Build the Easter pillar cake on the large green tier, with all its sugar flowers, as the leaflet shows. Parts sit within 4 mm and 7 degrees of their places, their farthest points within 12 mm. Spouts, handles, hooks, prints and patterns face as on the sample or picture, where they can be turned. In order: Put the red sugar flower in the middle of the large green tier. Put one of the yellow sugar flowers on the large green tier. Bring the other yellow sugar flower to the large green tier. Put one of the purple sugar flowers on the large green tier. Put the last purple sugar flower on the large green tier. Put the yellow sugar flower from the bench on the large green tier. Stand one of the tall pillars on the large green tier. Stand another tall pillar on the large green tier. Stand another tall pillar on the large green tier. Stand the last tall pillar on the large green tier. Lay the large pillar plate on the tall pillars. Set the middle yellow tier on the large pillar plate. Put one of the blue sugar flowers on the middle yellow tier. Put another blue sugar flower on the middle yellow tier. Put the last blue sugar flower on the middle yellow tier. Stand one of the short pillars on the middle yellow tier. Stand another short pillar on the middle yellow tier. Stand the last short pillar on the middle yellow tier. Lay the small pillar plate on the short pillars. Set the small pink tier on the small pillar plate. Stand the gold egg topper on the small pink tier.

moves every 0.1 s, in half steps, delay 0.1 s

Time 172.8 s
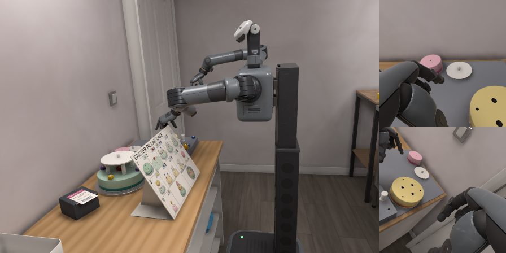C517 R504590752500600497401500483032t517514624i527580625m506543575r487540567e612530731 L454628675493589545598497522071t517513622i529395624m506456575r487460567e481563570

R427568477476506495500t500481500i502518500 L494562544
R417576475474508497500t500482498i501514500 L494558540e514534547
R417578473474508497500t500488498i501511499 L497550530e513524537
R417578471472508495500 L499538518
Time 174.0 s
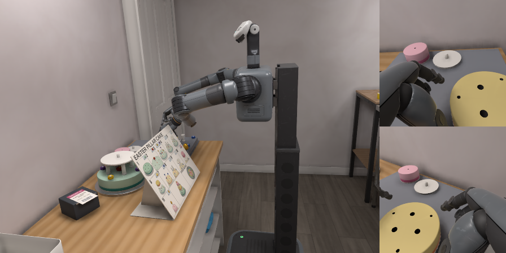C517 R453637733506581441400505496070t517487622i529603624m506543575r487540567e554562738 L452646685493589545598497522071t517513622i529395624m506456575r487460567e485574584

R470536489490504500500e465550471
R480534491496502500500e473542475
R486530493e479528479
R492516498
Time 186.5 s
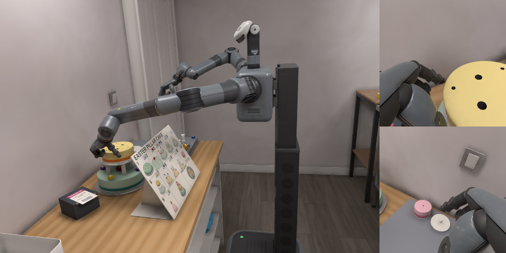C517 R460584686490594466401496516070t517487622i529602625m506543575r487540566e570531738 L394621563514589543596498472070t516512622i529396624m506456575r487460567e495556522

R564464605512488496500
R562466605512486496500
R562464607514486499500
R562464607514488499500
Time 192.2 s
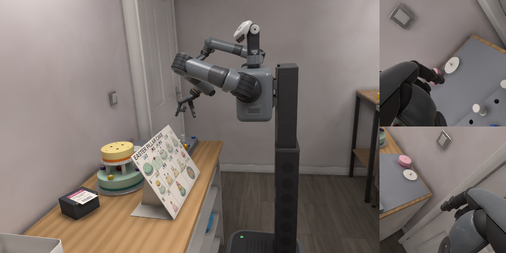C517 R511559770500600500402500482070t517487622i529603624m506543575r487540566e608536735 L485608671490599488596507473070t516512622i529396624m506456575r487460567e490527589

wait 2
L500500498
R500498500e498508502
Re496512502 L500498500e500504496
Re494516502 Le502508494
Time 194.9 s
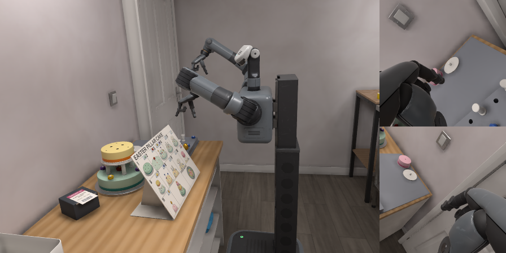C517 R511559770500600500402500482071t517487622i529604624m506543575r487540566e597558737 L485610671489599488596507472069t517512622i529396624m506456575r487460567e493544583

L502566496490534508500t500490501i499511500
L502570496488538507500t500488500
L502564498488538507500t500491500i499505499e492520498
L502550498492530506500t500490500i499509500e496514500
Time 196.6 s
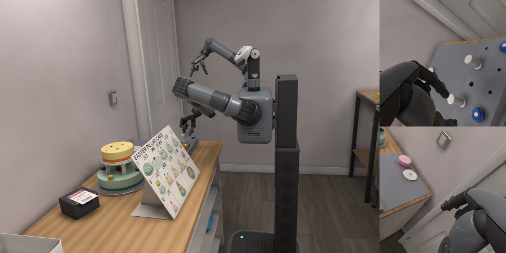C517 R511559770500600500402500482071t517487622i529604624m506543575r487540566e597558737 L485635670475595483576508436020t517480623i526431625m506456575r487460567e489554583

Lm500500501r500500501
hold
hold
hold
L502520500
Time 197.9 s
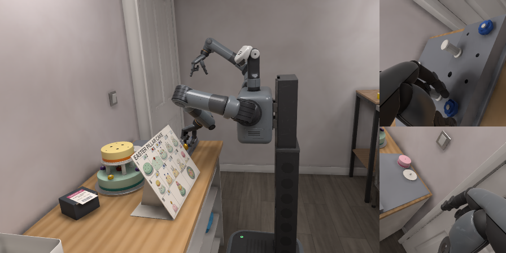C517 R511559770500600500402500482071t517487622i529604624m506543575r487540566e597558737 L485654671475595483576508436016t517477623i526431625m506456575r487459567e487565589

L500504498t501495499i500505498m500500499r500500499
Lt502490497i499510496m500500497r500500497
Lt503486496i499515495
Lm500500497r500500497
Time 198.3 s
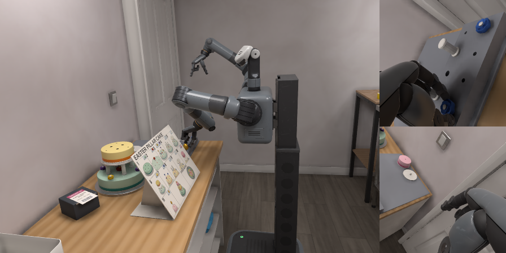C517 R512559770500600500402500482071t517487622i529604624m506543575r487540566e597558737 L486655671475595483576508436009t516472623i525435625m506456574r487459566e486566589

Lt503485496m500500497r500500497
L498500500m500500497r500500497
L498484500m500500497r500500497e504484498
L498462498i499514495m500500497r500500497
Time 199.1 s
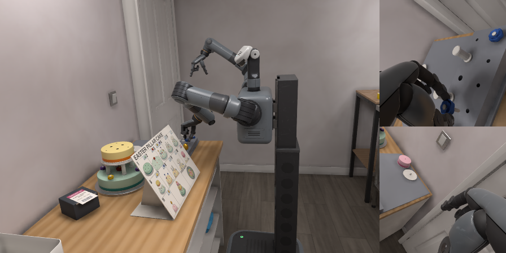C517 R511559770500600499402500482071t517487622i529604624m506543575r487540566e597558737 L484643669475595483576508436009t516472623i525436625m506456566r487459559e487558584

L443434424498498500500t501493498r500499499
L436452413498496500500
L430462409t501491498i499508498e516482393
L430468407500498500500t502490498i499510498m500500499e524486395
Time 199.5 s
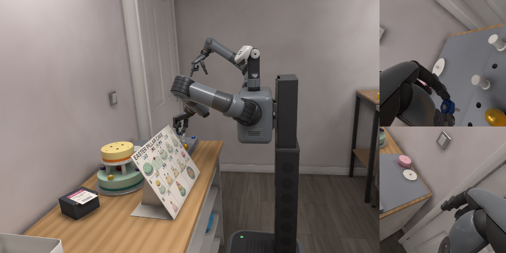C517 R511559770500600499402500482071t517487622i529604624m506543575r487540566e597558737 L473629654475595483577508437010t517472623i525435624m506455564r487458557e488550563

R500500500 L432468407498496500500t502488498i499512497
L432468407t503487497i499513496
L430468407t503485496i499515495
L430470407500498500500e543504418
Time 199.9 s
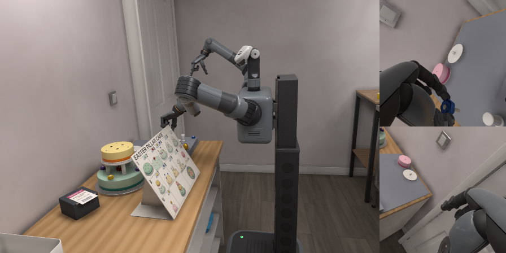C517 R511559770500600499402500482071t517487622i529604624m506543575r487540566e597558737 L458622634476595482578508438009t516471623i525436625m506455563r486458557e494548540

L430468407500496500500e545502430
L432466407e545506436
L432466409498496500500e538510448
L432468407e536510455
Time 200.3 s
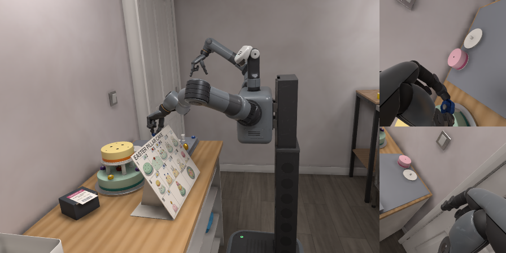C517 R511559770500600499402500482071t517487622i529604624m506543575r487540566e597558737 L442615613476595482579508439009t516471623i525436625m506455563r486458557e504550524

L430468407e534508463
L432468409500498500500e529506471
L439472419500496500500
L447476430
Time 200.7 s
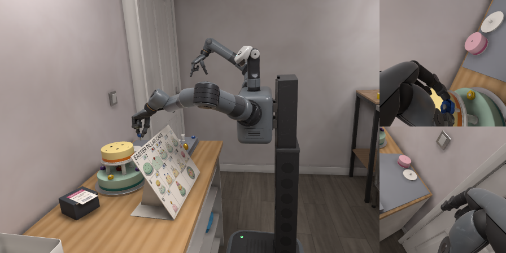C517 R511559770500600500402500482071t517487622i529604624m506543575r487540566e597558737 L427608593477595481580508441009t516471623i525436625m506455563r486458557e511552515

L460482446
L472490463
L479502473500498502500
L485510477t502490498i499510497
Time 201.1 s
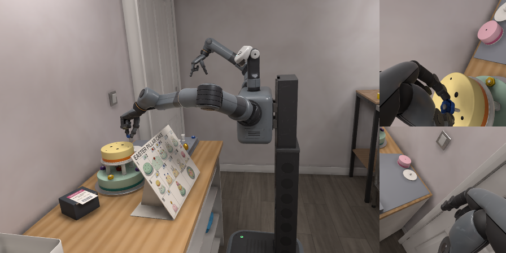C517 R511559770500600500402500482071t517487622i529604624m506543575r487540566e597558737 L418604581477595481581508442009t516471623i525436625m506455563r486458557e513553513

L493510488t502495499i499506498
hold
Lm500500501
hold
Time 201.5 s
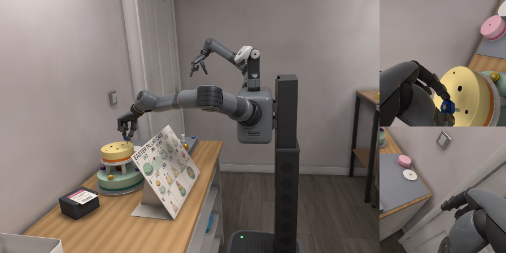C517 R511559770500600500402500482071t517487622i529604624m506543575r487540566e597558737 L416605578476595481581509442010t517472624i525435625m506455563r486458557e513554513

hold
hold
L500508500498500498500
L500516500498500496500
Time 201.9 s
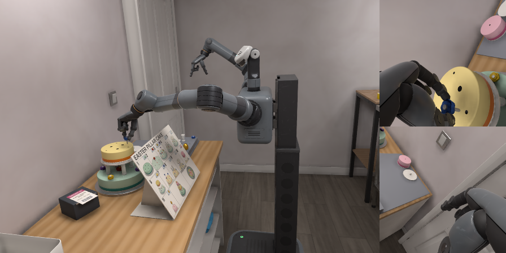C517 R511559770500600500402500482071t517487622i529604624m506543575r487540566e597558737 L416606578476595481581508442010t517472624i525435625m506455564r486458557e513554513

L500516500498500496500
L500514502498500496500
L500512502
L502510500
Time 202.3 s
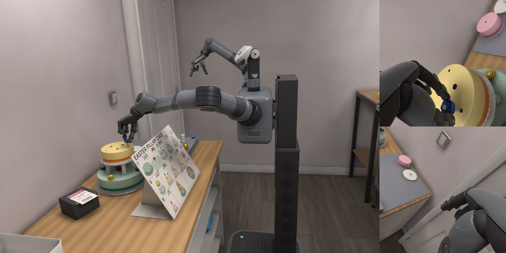C517 R511559770500600500402500482071t517487622i529604624m506543575r487540566e597558737 L416609578479596479582505442010t517472624i525435625m506455564r486458557e512554514

hold
hold
L500500500
hold
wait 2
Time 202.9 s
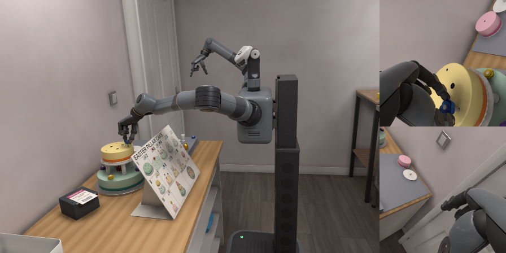C517 R511559770500600500402500482071t517487622i529604624m506543575r487540566e597558737 L416610578479596479582505442010t517472624i525435625m506455564r486458557e512554514

L500506500500504500500
L500514500500510500500
L500518498500512500500
L500520498500510500500t501492498
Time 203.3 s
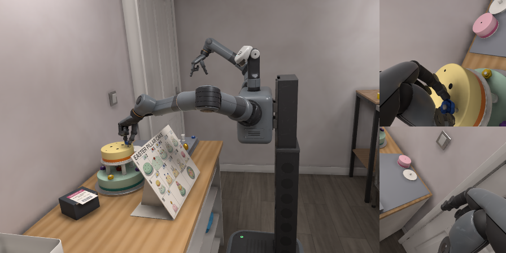C517 R511559770500600500402500482071t517487622i529604624m506543575r487540566e597558737 L416611578478596480579505438010t517472624i525436625m506455564r486458557e512554514

L500522498t501491498i499508498
L500520498t502489497i499509497
Lt503488497i499511497m500500499e500496502
L500508498t503487496i499513496
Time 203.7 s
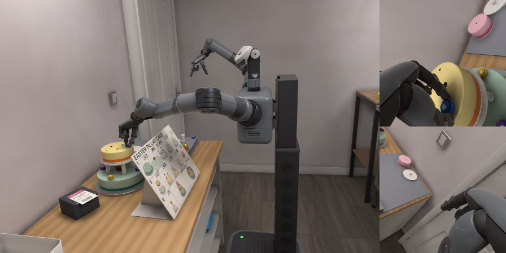C517 R511559770500600500402500482071t517487622i529604624m506543575r487540566e597558737 L416614578477595481577505436009t516471623i525436624m506455564r486458557e512556513

Lt503485496i499514496
hold
L498506498500500498500t502489497i499511497
L498504498t501496499i500504499
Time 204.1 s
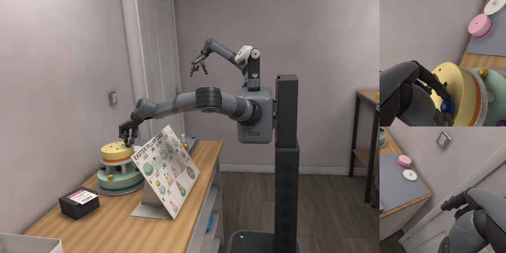C517 R511559770500600500402500482071t517487622i529604624m506543575r487540566e597558737 L416615578477595481577506436009t516471623i525436625m506455563r486458557e512555513

L500502500t500501500i500499500
L500500500t500501500i500498500
L500498500t500502500i500498500
L500482500t500502500i500497500
L504464506t501506500i501495500m500500502r500501502
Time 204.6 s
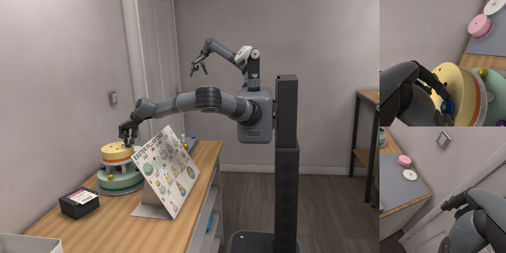C517 R511559770500600500402500482071t517487622i529604624m506543575r487540566e597558737 L416614578478596481577505436012t516473623i525433625m506455563r486458557e512555513

L517468527500504500500m500500506r500501505
L532484551500506500500m500500507r500502506
L545506576502508498500m500500506r500502506
L554520594502510498500i500499500m500500505r500501505e481488521
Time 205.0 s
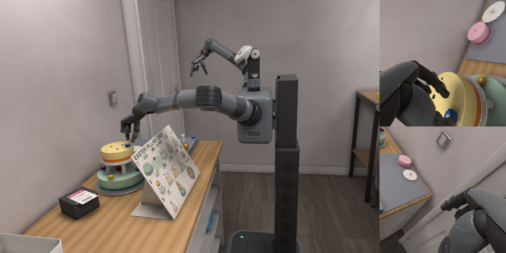C517 R511559770500600500402500482071t517487622i529604624m506543575r487540566e597558737 L420609584477596482575505434020t517478623i526429625m506456568r487459561e512553514

L560530603502512498500m500501504r500500504e475488529
L562530605502512498500m500501503e469492535
L564530605502512498500m500500502e466492539
L564528605502512498500
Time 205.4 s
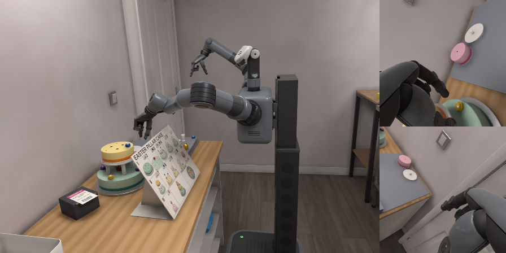C517 R511559770500600500402500482071t517487622i529604624m506543575r487540566e597558737 L432614606478596485569505428020t517479623i526428625m506456574r487460566e507551520

L564530603502514498500
L562532603502514498500
L562530605502512498500e459500568
L562530605504512498500e461500576
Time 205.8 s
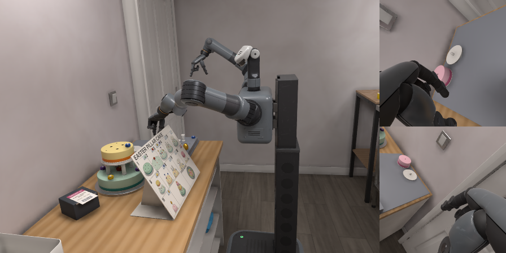C517 R511559770500600500402500482071t517487622i529604624m506543575r487540566e597558737 L446621629477597488562505422020t517479623i526428625m506456575r487460566e498551532

L564528605504512500500e463506579
L564528605502512498500e466510585
L564528605502512498500e470516589
L562528603504512498500e476520591
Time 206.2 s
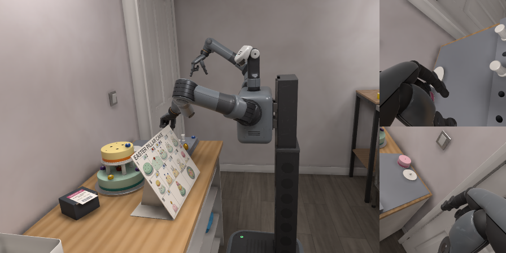C517 R511559770500600500402500482071t517487622i529604624m506543575r487540566e597558737 L462628655478597491554505416020t517479623i526428625m506456575r487460566e488553555

L562530603504514498500e482524593
L564530603502514498500e490524598
L564530603502512498500e498526600
L564528605504512498500e506530600
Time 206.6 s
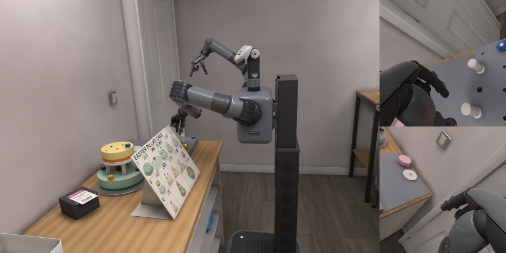C517 R511559770500600500402500482071t517487622i529604624m506543575r487540566e597558737 L474634675479598494547505412020t517479623i526428625m506456575r487460566e486556571

L560528601504512500500e512532595
L558526594502512500500e518530587
L549524580502512498500e519532573
L538522562504510498500e518526555
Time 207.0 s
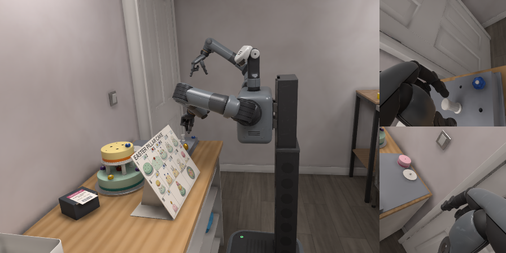C517 R511559770500600500402500482071t517487622i529604624m506543575r487540566e597558737 L487640697479598497539506408020t517479623i526428625m506456575r487460566e488562592

L524524543e513524537
L515524529
L508516512
hold
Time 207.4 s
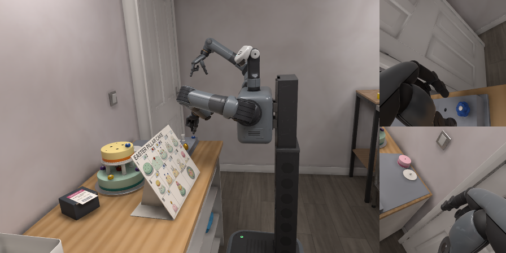C517 R511559770500600500402500482071t517487622i529604624m506543575r487540566e597558737 L494646708480598499535506407020t517479623i526428625m506456575r487460566e492568602

hold
hold
L500500500
hold
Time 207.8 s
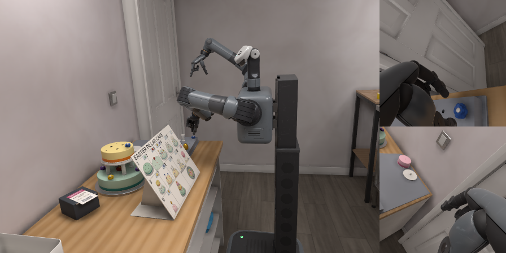C517 R511559770500600500402500482071t517487622i529604624m506543575r487540566e597558737 L494646708480598500535507407020t517479623i526428625m506456575r487460566e492569602

L500508500
L500520502
L500528502
L500530502
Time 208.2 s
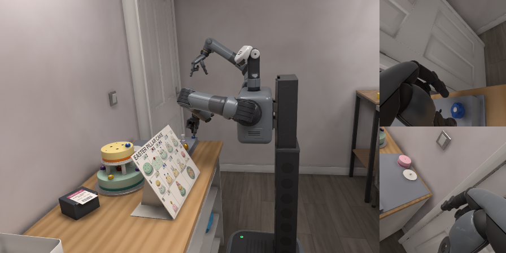C517 R511559770500600500402500482071t517487622i529604624m506543575r487540566e597558737 L494649708480598499535507407020t517479623i526428625m506456575r487460566e492570603

L500528500t500495500i500505500
L500522500t500489500i499511500
L500514500t500489500i499511500
Lt500498500i500503500
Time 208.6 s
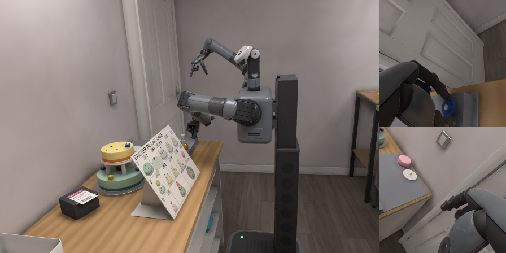C517 R511559770500600500402500482071t517487622i529604624m506543575r487540566e597558737 L494655709480598500535507407011t517473623i525434625m506456575r487460566e492574604

Lt501497499i500504498m500500499r500500499
Lt502491497i499510496m500500497r500500497
Lt502486496i499514495
Lm500500497r500500497
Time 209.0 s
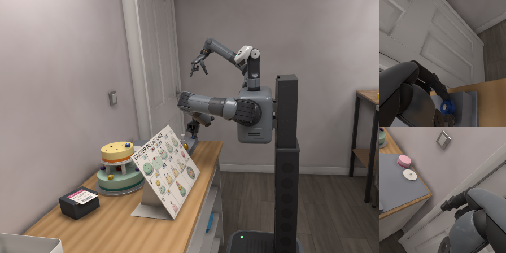C517 R511559770500600500402500482071t517487622i529604624m506543575r487540566e597558737 L494655709480598500535507407010t516472623i525436624m506456573r487460565e492575604

Lt502486496i499514495m500500497r500500497
Lm500500497
Li499514496m500500497r500500497
Lm500500497r500500497
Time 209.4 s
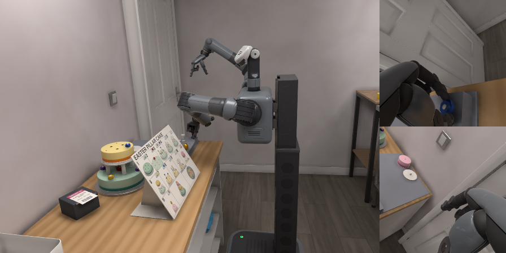C517 R511559770500600500402500482071t517487622i529604624m506543575r487540566e597558737 L494655709480598500535507407009t516471623i525436624m506456569r487460561e492575604

hold
Lm500500497r500499497
hold
hold
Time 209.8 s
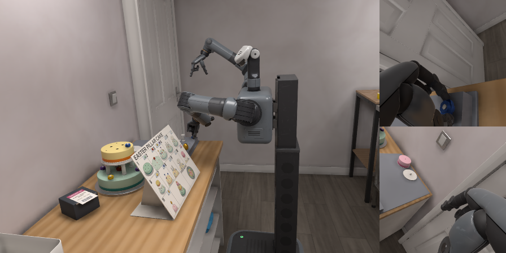C517 R511559770500600500402500482071t517487622i529604624m506543575r487540566e597558737 L494655709480598500535507407009t515471623i525436625m506456566r487459558e492575604

L498478500t504486497i499514495m500499498r500499499
L498456498e502464494
L492436490
L481426477
